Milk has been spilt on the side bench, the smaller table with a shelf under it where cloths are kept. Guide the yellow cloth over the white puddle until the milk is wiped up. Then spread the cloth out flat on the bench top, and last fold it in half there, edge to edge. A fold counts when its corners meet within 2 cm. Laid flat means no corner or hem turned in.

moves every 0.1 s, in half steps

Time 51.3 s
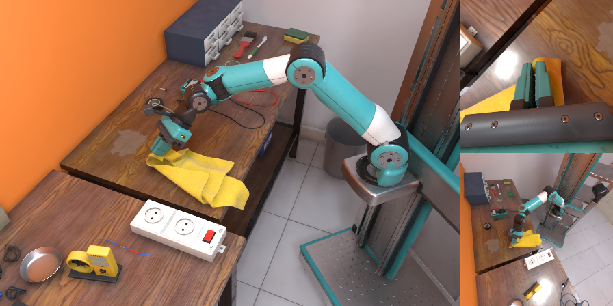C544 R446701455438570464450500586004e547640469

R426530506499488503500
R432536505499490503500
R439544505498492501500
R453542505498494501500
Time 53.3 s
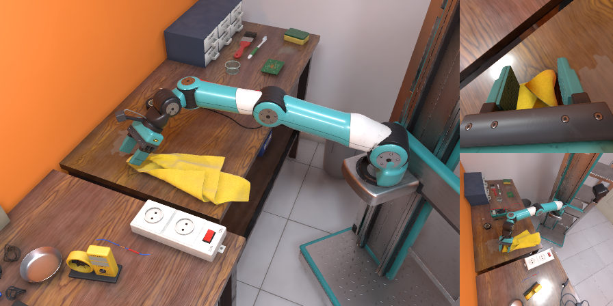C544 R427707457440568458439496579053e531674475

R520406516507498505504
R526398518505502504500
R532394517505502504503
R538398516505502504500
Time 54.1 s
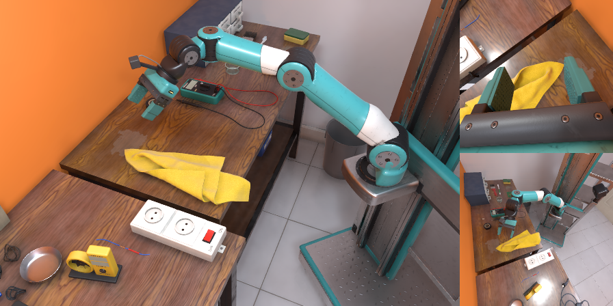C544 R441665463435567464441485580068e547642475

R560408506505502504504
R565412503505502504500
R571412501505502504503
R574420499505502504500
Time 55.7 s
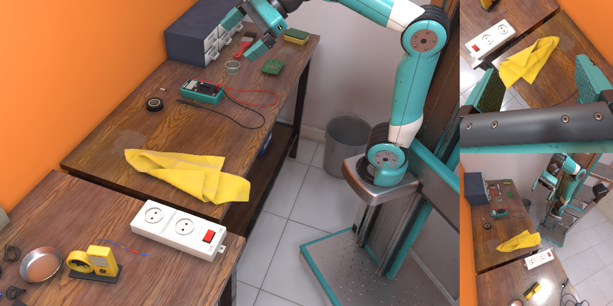C544 R505615458424561477450468580094e612608456

hold
hold
hold
R494520497499502498500
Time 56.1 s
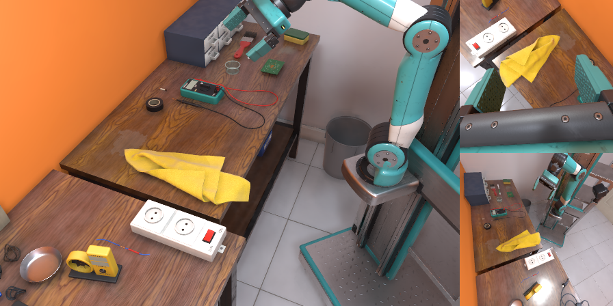C544 R506615458425562478449468580094e612608456

R487544493498504496494
R477572487494504494500
R474588485493504492491
R469600485493506490500
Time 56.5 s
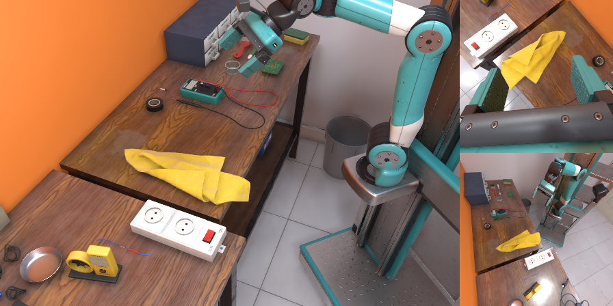C544 R502629455427564477450473582085e612608456

R471600484494506489496
R468602483493506488500
R469602480492506489496
R468604483493506490500
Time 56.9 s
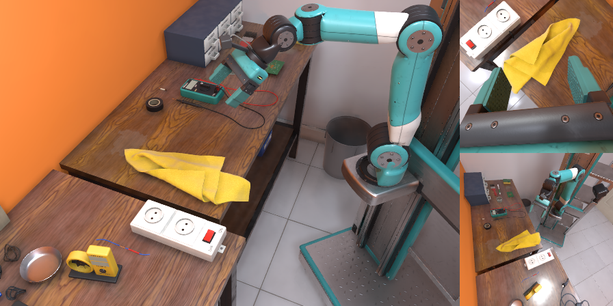C544 R495650452431569477452481586077e606609457

R470602482493506490496
R468604483494506489500
R470602482494506489496
R468604483493506490500
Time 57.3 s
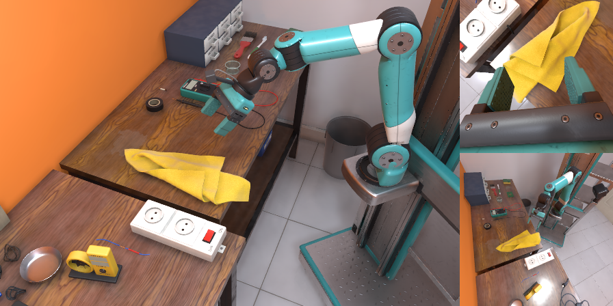C544 R489671448435573477455488588069e594611458

R470602482493506490496
R468602483493506490500
R470602482493506490497
R475594486493504492500
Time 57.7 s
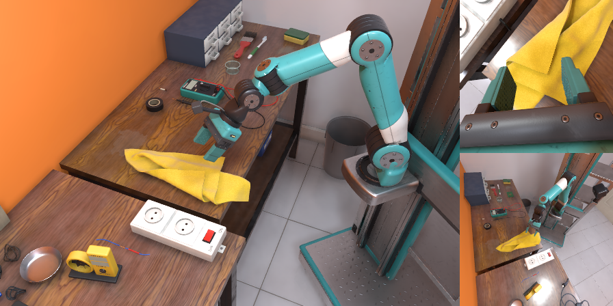C544 R482693445440576475458496591062e579615458

R482586487496504493500
R490572494498502496500
R495570496
R498552501
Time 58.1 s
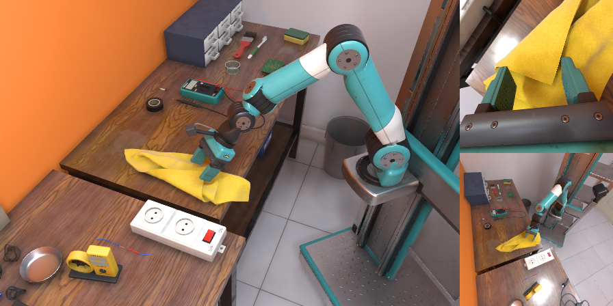C544 R480709443442577475459500591062e568621458

R500540500
R501520502
hold
R500500500499500498500
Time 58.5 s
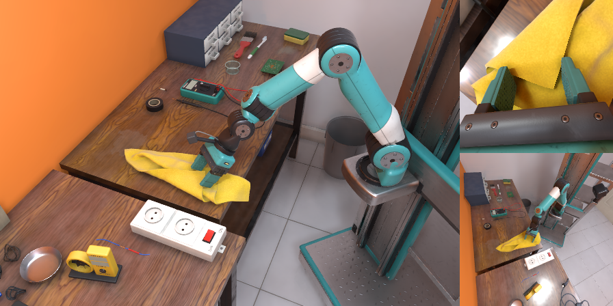C544 R480714443442577474459499591062e565623458

hold
hold
hold
R500502500
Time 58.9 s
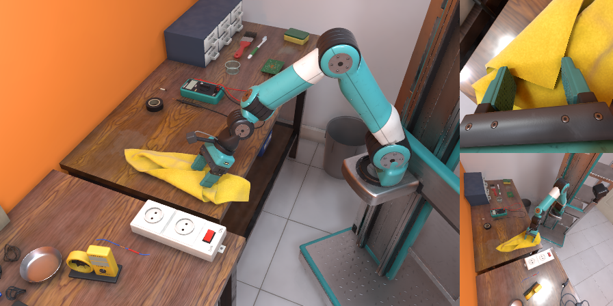C544 R479714443442577474459500591062e565623458

R501504502
R505502509500492500500
R508502519500484500500
R512502526500480500500
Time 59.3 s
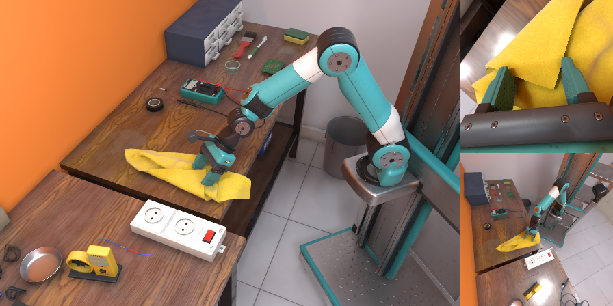C544 R480714445444577471455500589062e565623460

R513504529500478500500
R516504530502476499500
R516504530502476499500
R516504530502476499500
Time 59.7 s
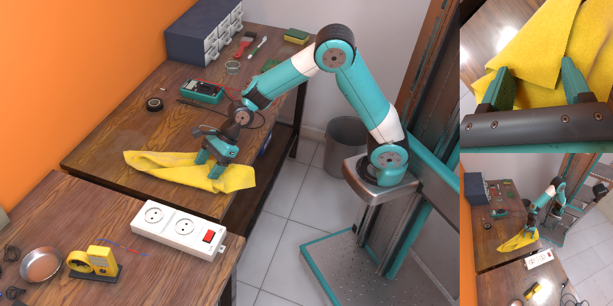C544 R483715450448577464442500582062e565624466

R515504528499478498500
R513502525499482498500
R509504518500486500500
R506504511502492499500
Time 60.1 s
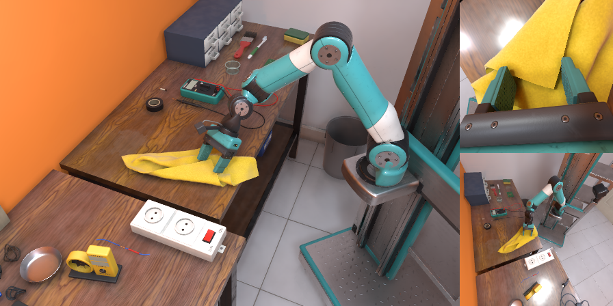C544 R486715455454577456431500572062e564625471

hold
hold
hold
R501490502
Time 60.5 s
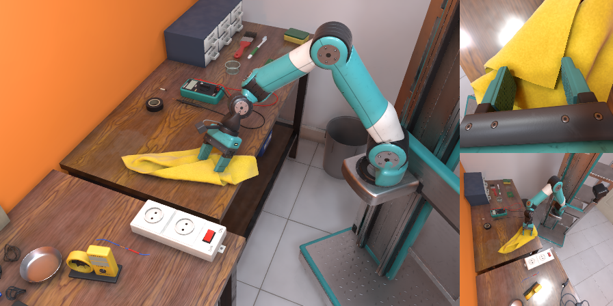C544 R486715455455578456430500571062e564625471

R501474502
R500462504500504500500
R499456507500508500497
R501462515500518500500
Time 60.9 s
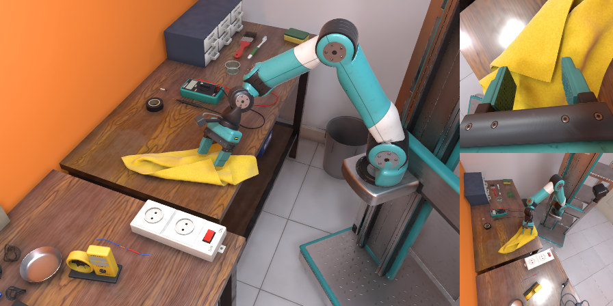C544 R486709456454578457431500573062e568623470

R503474523500526500494
R504486529500532500500
R503494530500532500497
R503498530500534500500
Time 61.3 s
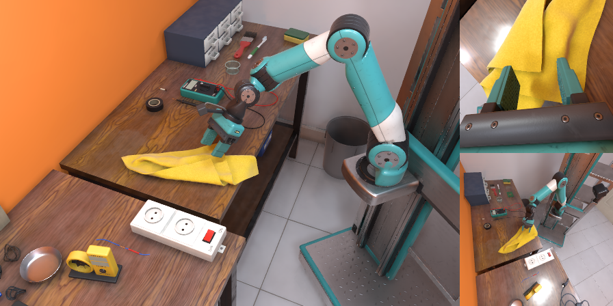C544 R487704462446578468449500586052e573619469

R504500529500534500497
R504500529500534500500
R505500531502534499497
R505502531502534499500
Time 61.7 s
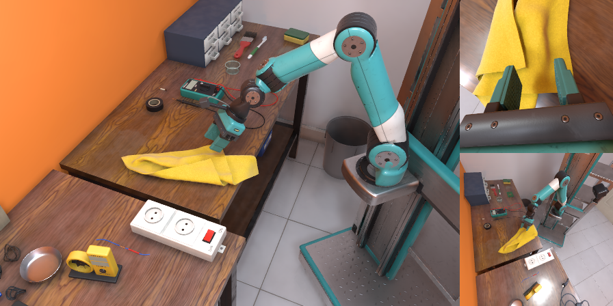C544 R488704468440578482471500596046e577617467

R504502529500534500500
R504502528501532502500
R504502525500526500496
R505500518502520499500
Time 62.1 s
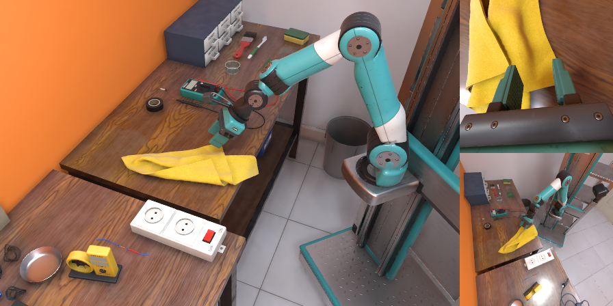C544 R489705474437578495493500600042e578616465

R502500512502514499500
hold
hold
hold
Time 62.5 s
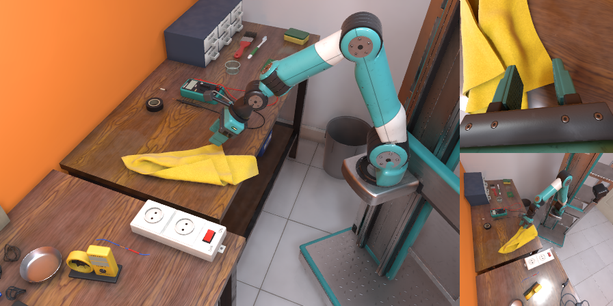C544 R489705476438578500500500600042e579616464

R499514503
R499530503
R500546504500502500500
R500546504
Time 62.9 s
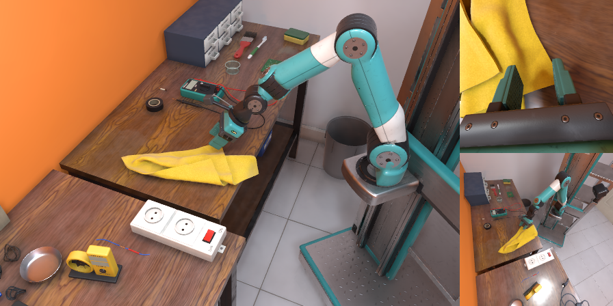C544 R489710476438578500500500600042e575618465

R498540505
R497526504
R500514500
hold
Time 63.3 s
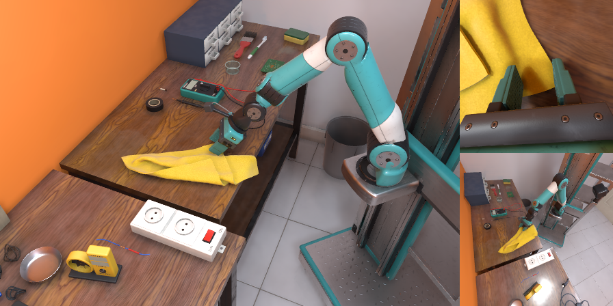C544 R488716477437578500500500600042e571620467

R500504500
hold
hold
hold
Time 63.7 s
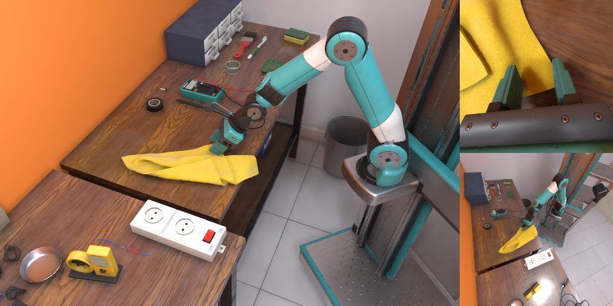C544 R488716477437578500500500600042e571620467

R500504500500500500490
R500504500500500500490
R502504499500500500490
hold
